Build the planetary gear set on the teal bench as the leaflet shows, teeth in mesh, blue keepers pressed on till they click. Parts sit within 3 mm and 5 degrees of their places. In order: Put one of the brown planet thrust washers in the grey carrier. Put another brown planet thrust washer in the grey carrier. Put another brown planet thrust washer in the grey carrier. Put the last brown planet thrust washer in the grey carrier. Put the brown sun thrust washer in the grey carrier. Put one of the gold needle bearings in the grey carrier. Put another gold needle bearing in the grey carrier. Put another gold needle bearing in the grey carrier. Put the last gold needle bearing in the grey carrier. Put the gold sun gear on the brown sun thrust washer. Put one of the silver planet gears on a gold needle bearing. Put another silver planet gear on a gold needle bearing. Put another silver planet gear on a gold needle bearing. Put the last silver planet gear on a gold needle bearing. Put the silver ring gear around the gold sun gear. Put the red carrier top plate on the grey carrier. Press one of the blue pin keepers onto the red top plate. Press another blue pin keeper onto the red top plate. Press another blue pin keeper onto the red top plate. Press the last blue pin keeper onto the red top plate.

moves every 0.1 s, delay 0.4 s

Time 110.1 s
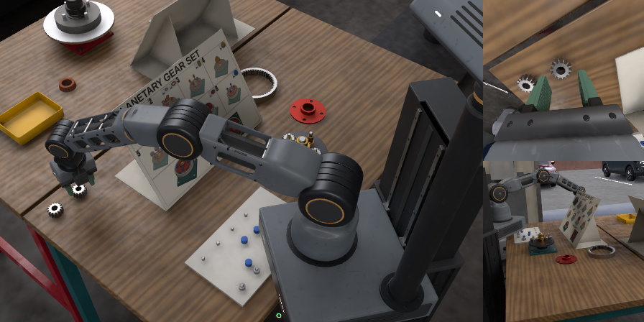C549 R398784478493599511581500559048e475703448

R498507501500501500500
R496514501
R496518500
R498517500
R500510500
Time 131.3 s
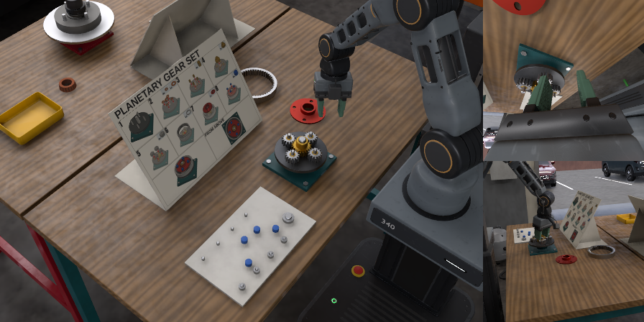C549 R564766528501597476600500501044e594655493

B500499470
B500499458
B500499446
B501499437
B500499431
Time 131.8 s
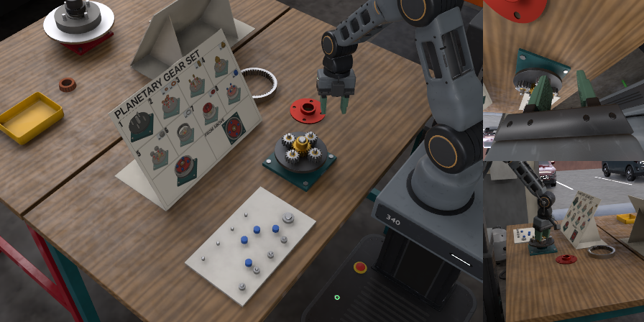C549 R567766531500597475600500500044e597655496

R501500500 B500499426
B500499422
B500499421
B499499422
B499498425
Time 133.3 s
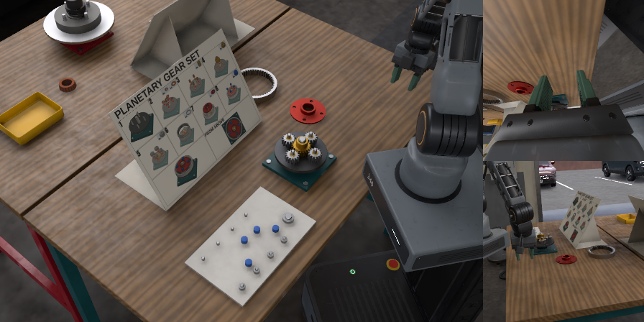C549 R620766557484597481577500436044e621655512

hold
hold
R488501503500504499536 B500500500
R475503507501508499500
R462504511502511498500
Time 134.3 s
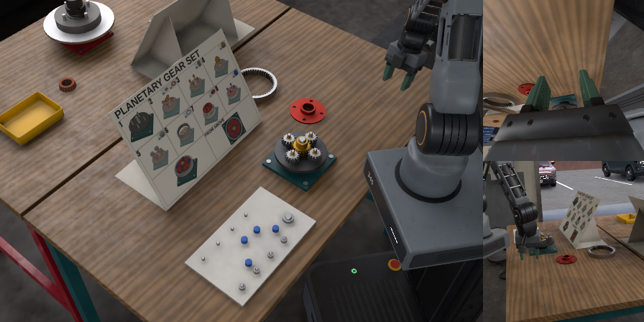C549 R612768560484597484569499428056e617656513

R448506514503516497500
R449506514503516497500
R449505515502516498500
R449505515501516497500
R449506514501516497500
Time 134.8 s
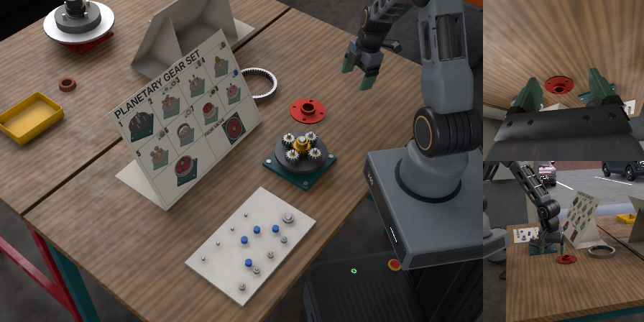C549 R585770567486599491545498411080e604660516

R449506514501516497500
R449506514500516497500
R449506514500516497500
R450506513501516497500
R450506513501516497500
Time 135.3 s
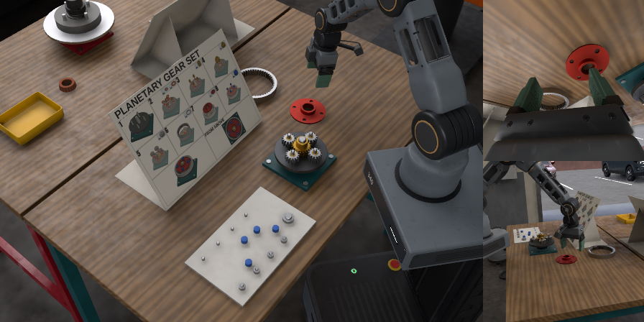C549 R557773574491600497517499401080e589668519

R450506514501516497500
R453506513500515497500
R466508509500511498500
R480509505501506499500
R492506503
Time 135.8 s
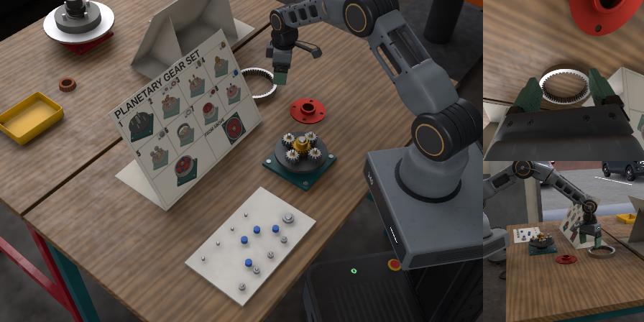C549 R530776581497600499487499401080e574684523

R498502501500501500500
hold
hold
hold
R499506500500499501500
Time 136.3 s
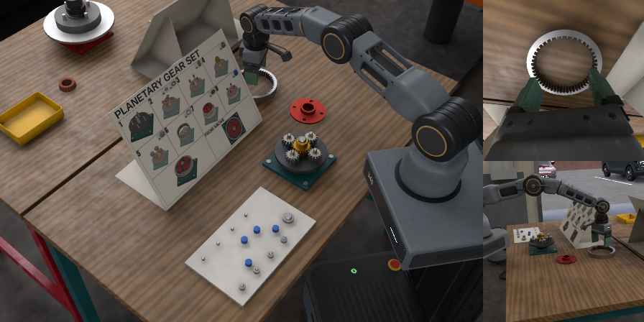C549 R514780585500600500471500404080e565703524

R497513500
R498517500500499500500
R499516500
R500515500
R500513500500500500514
R500508500
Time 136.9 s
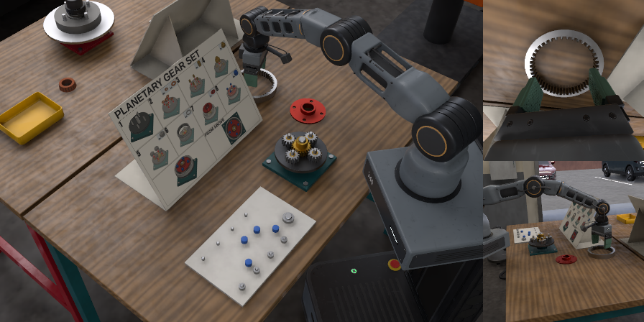C549 R514783585500600500471500404080e565705525

R500503500
hold
hold
hold
hold
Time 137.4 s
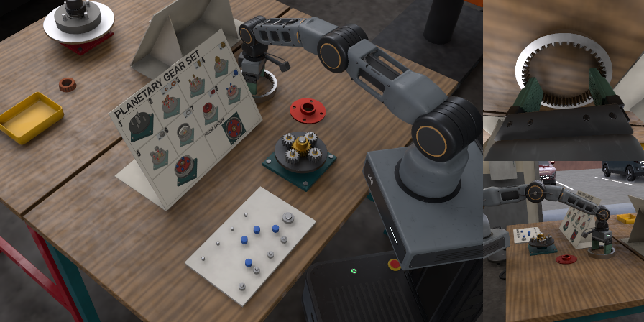C549 R513790585500600500471500404080e564710525

hold
R503488501501499500500
R508477501501498500500
R524472499500493501500
R540475492500488501500
R545476481500488500500
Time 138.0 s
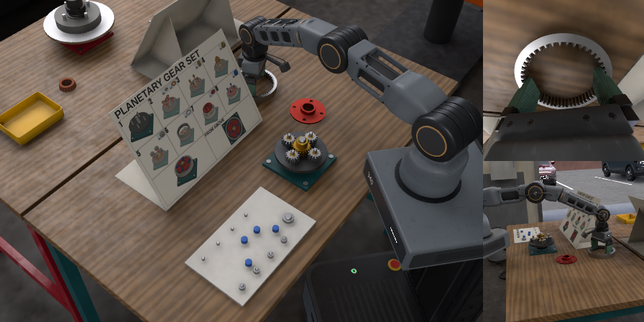C549 R513790585500600499471500404092e564711525

R540473470500491499500
R534472463500493499500
R531472459499493500500
R526473455499494500500
R522473452500495500500
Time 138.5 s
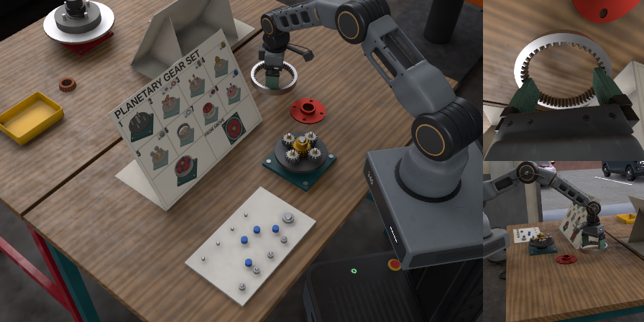C549 R530778580500600500487500401092e572687523

R516476450500496499500
R512478448499496499500
R506482445499496500500
R501486444
R496491443499498499500
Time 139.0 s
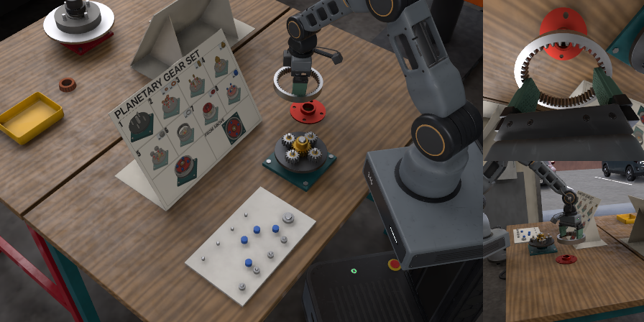C549 R545765557499600501498501400092e583662509

R492496444
R488501444500499500500
R487504447
R489507460
R493509475
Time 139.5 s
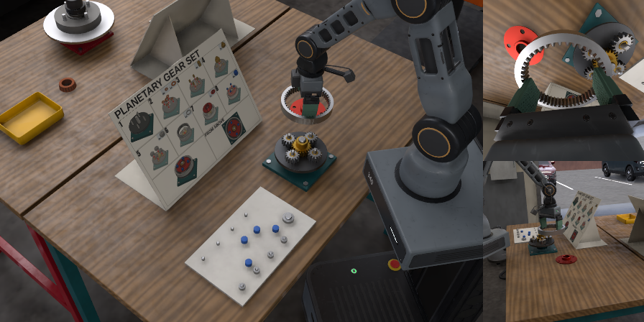C549 R547759528500600500504500400092e591649490

R496506489
hold
hold
hold
R500498499
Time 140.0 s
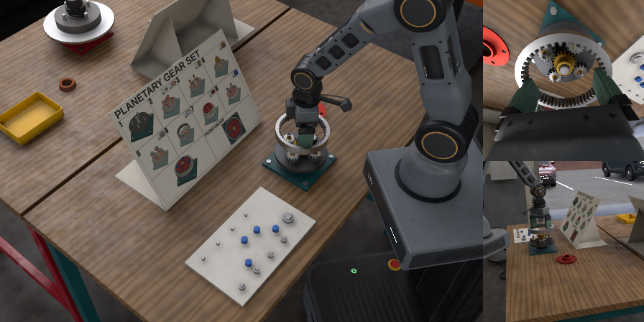C549 R543763507500600501504501400093e589647481

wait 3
R502505501
R504513501
R503518501
R501517500
R501512500
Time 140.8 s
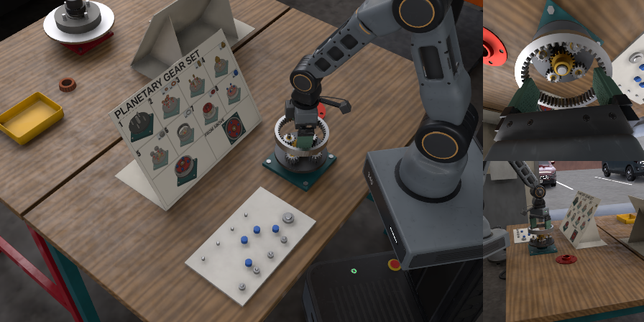C549 R543763506500600500504500400092e589647481

R501508500500499500500
R500508500500495500500
R500509500500493500500
R500509500500494500500
R501508499
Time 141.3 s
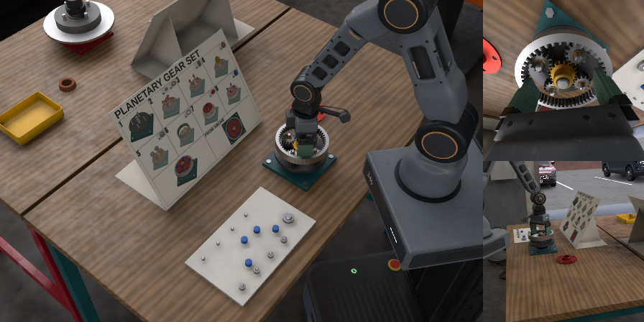C549 R544772507500600500504500400092e583651485

R500504499
hold
hold
R500499500500500500497
hold
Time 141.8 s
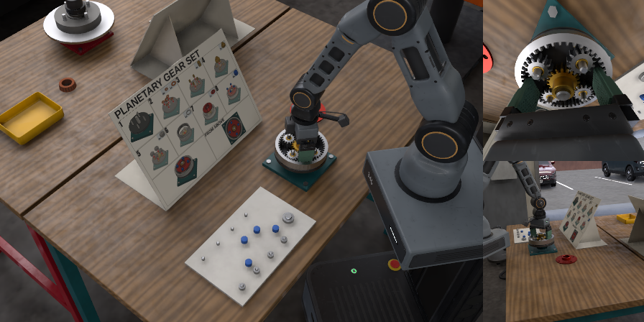C549 R544778507500600500512500401092e578654487

hold
hold
hold
hold
hold
hold
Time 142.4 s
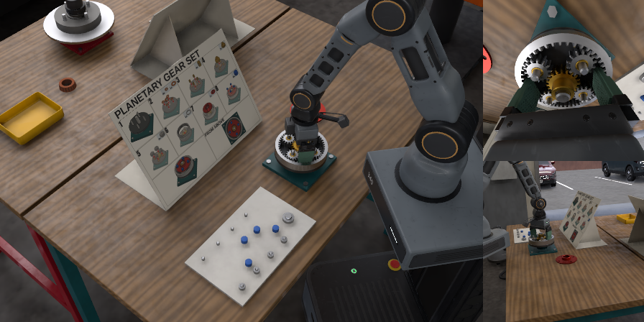C549 R544778507500600500512500401090e578654487

R501487500
R500475501500500500466
R500468506
R498470514500499500500
R496484527500497500500
R495500539500494499500
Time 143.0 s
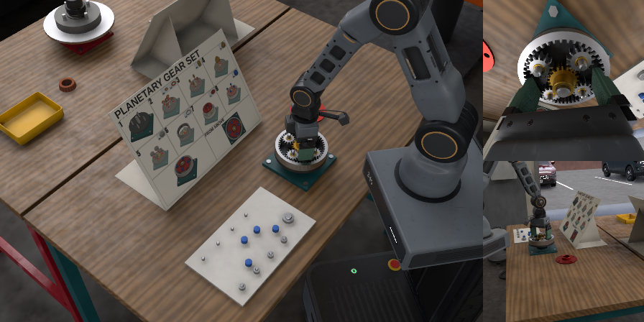C549 R544774507500600500512500401089e580653486

R494511548500493499500
R494515551500493500500
R497517549500494500500
R501518547500493500500
R510520544501492501500
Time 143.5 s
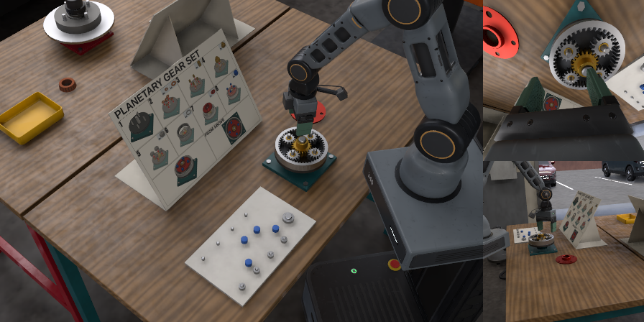C549 R542765518500600500517500401073e586650487

R519521541501491501500
R527522536501490500500
R530523531500491500500
R524521523500493500500
R515517514501496500500
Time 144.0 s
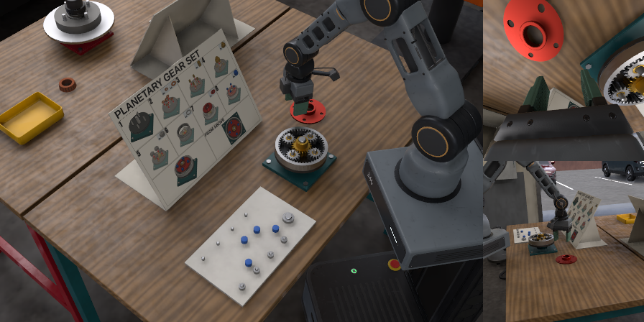C549 R543776546500600500531500405056e580661504

R506509505501498500500
R502503501
hold
hold
hold
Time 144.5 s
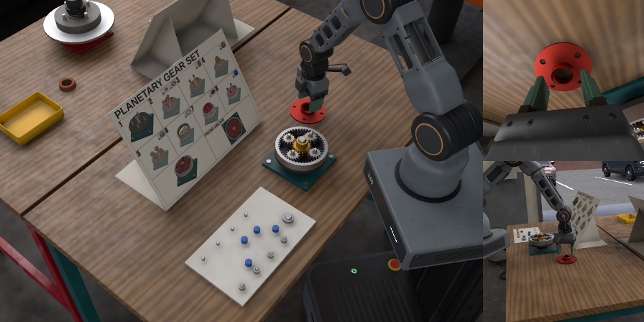C549 R554786558500600500543500410056e582669516

R498506499500499500500
R496512499
R497514499
R499513500
R500508500
R500503500
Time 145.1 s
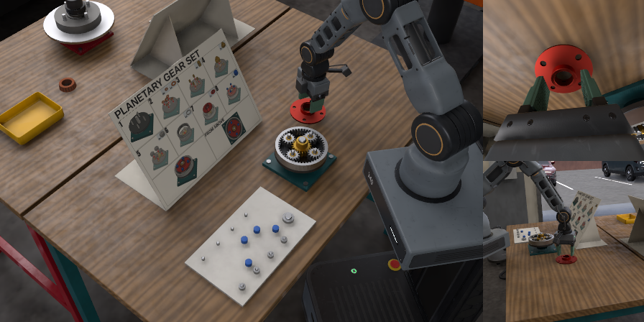C549 R554787558500600500544500410056e582670517

hold
R500500500500500500481
hold
hold
hold
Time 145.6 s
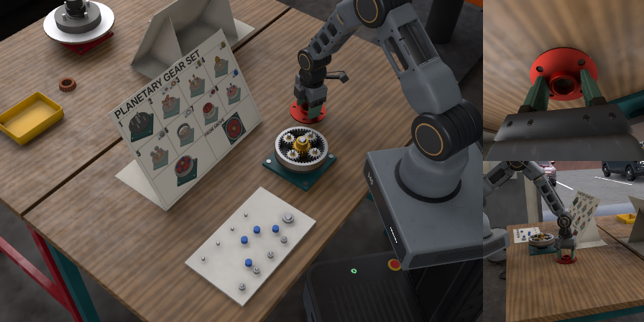C549 R554792558500600500544500410056e580673519

hold
hold
hold
hold
R500489499
R499478496
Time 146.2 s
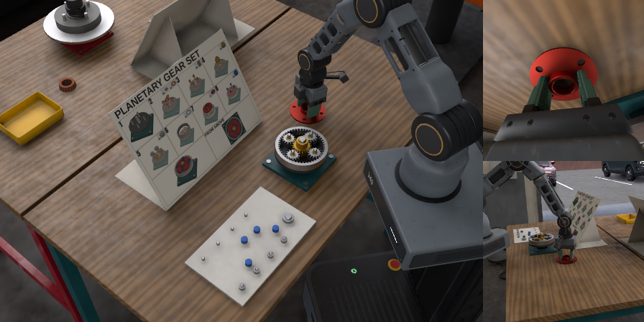C549 R554792558500600500544500410046e580673519

R497469489500503500500
R495466480500506500500
R493468469500509500500
R492472461500511500500
R491475457500512500500
R491476457500513500500
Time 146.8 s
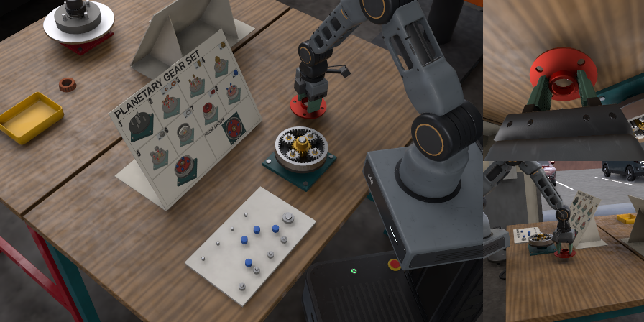C549 R553783555500600500541500409046e582668515

R491476458499512500500
R492478461499511500500
R494487471500508500500
R496497483500505500500
R498501493
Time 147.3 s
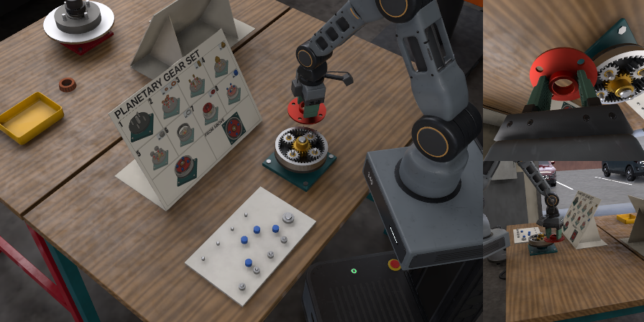C549 R549769534500600500521501402046e585654498

hold
hold
hold
hold
R498499491
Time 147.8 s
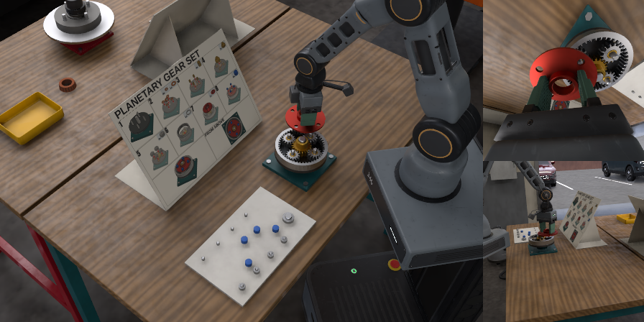C549 R547765523500600500511500401046e588650489

R496500481
R495500473
R495500470
R495500474
R496501480
R498503489
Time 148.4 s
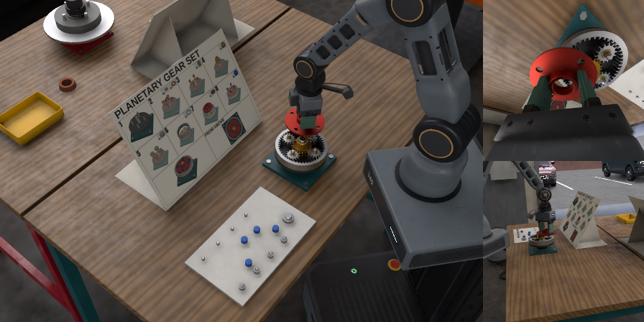C549 R546766519500600500511500401046e587650488

R499505496
R500507500
R500508500
R500507500
R500507500
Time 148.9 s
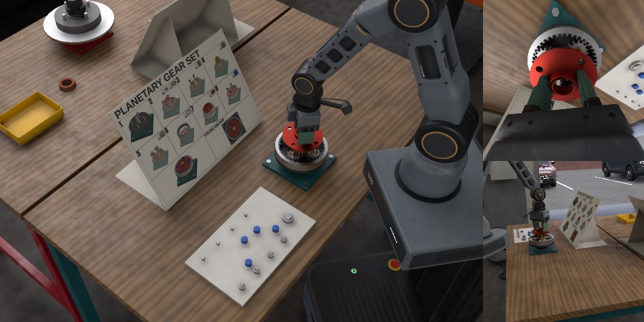C549 R544767507500600500511500401046e587649483

R500509500
R500510500
R500506500
hold
hold
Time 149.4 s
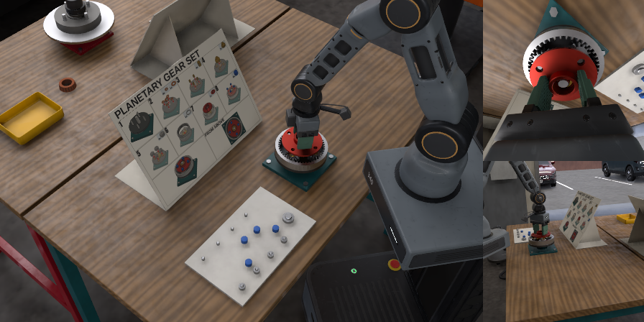C549 R544771507500600500511500401046e583651485

R500500500500500500510
R500500500500500500506
hold
hold
hold
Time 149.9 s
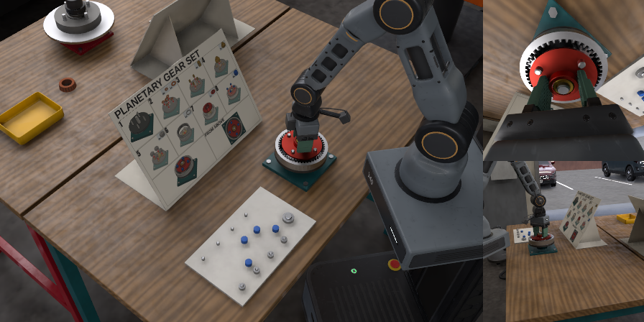C549 R544774507500600500511500401046e581652486

hold
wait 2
R500488500
R499476498500500500472
R495474490500497500500
R489481481500494500500
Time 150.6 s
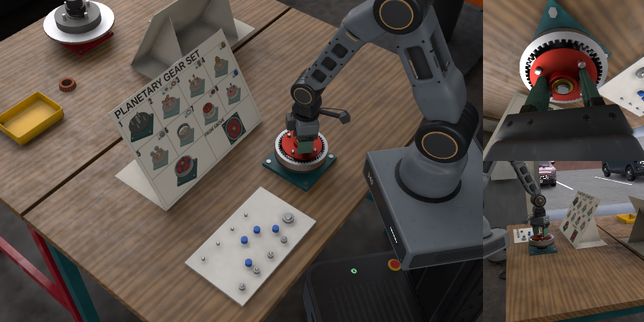C549 R544774507500600500511500401052e581652486

R482495469500490500500
R478508460500487500500
R476516455500486500500
R475517454499485500500
R475517454499485500500
